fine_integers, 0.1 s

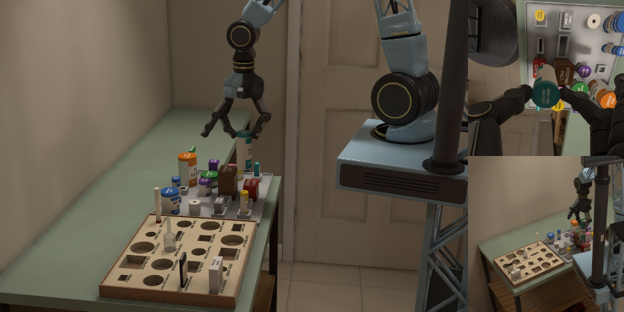R 494 31 217, 0 -1 -100, 97 24 0, 39, tips 0 -32 175, 30 108 170, 0 30 178, -30 108 170. Camera -118 1474 717, 38 -86 -34, -91 -40 -1
49377,3110,21723,19308,24700,-44,3880,0,-3246,17543,3034,10756,17028,0,2964,17756,-3034,10757,17027

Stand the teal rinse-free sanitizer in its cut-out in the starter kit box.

49350,10102,22212,19341,24756,-5,2431,0,-2431,17352,3034,10256,17327,0,1810,17442,-3034,10257,17327
